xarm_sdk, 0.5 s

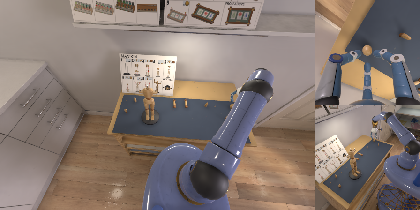R 573 -351 81, 0 0 -100, -13 99 0, 34, tips 0 -25 146, 21 12 147, -22 12 147. Base. Camera 12 157 790, 57 5 -82, 9 -100 0
arm.set_servo_cartesian([573.1, -350.5, 80.8, 179.8, -0.2, -172.4])
arm.set_gripper_position(204)
arm.move_thumb(0.0, -25.4, 146.4)
arm.move_index(21.5, 12.3, 146.5)
arm.move_middle(-21.7, 12.4, 146.7)
base.move(0.0, 0.0, 0.0)

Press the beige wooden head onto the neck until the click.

arm.set_servo_cartesian([573.6, -350.6, 42.1, 180.3, 0.2, -172.9])
arm.set_gripper_position(288)
arm.move_thumb(0.0, -31.8, 146.4)
arm.move_index(27.7, 16.3, 146.5)
arm.move_middle(-28.0, 16.5, 146.2)
